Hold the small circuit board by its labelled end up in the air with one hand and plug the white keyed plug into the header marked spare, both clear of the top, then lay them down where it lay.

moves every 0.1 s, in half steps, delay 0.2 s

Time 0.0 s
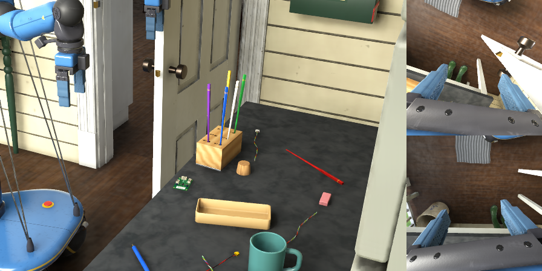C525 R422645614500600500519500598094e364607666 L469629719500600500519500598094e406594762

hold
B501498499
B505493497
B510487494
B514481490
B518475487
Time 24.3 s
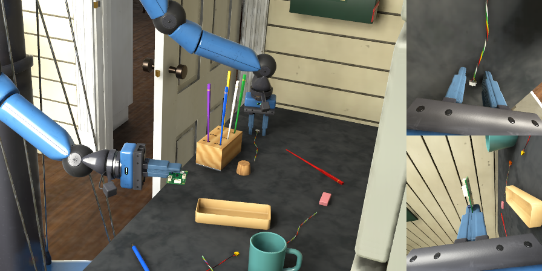C525 R496656542599500489500600500000e377613576 L555694679501600510401500513032e482601670

hold
L500502502500500500496
hold
L500502502500500500496
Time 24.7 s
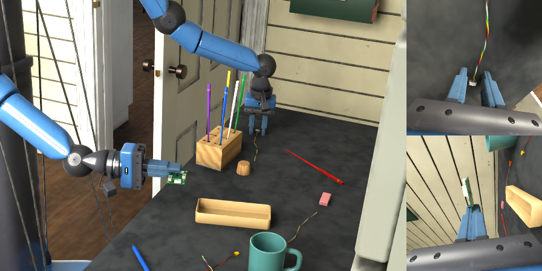C525 R496656542599500489500600500000e377613576 L555694679501600510401500513024e482601670

hold
L500502500500500500496
hold
L502502500500500500496
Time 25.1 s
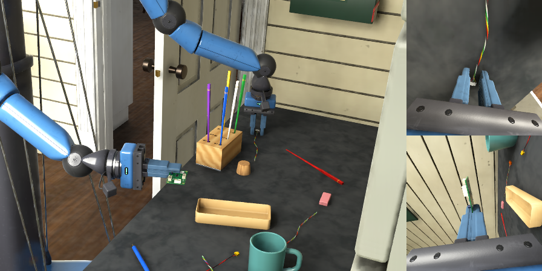C525 R496656542599500489500600500000e377613576 L555694679501600509401500513016e482601670

hold
L502502500500500500497
hold
L500502500500500500497
L500502500500500498497
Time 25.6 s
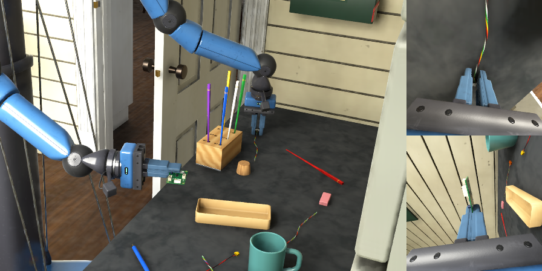C525 R496656542599500489500600500000e377613576 L555694679501600509401500513013e483601670

L500502500500500498497
L500502500502500500506
hold
hold
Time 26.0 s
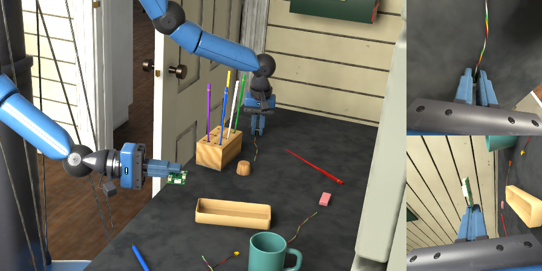C525 R496656542599500489500600500000e377613576 L555694679502600509401500513013e482602670

L502476500498500500490
L504448499
L508422493
L514406483498500500500
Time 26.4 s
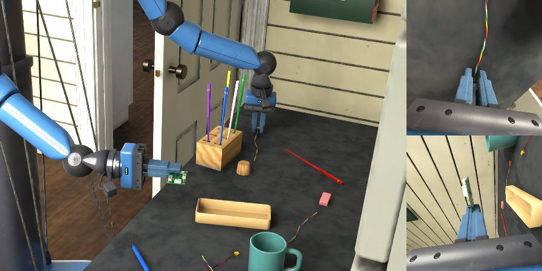C525 R496656542599500489500600500000e377613576 L556691679502600509401501514013e481602670

L526414459495502497500
L540432433489504495500
L547446416485504495500
L545454410485506493500
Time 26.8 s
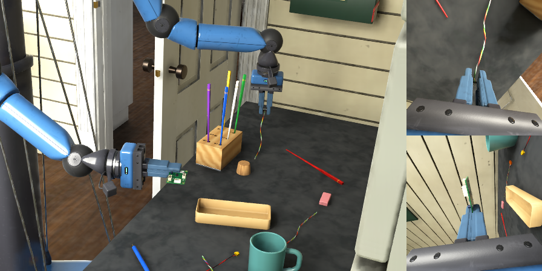C525 R496656542599500489500600500000e377613576 L560672673504600506401503515013e478604668

L538456404483506492500
L528458400481504492500
L519460398481504492500
L508462397481506494500
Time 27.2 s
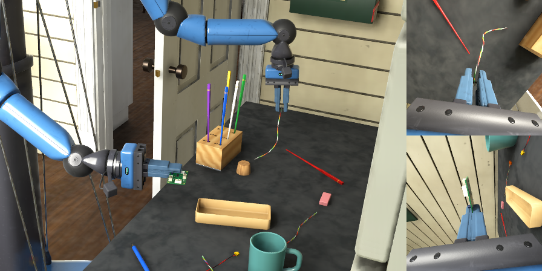C525 R497656542599500489500600500000e377613576 L569662652509599494402510518013e484601664

L501464396479506493500
L495466394479504495500
L487470395480504496500
L478472395480504496500
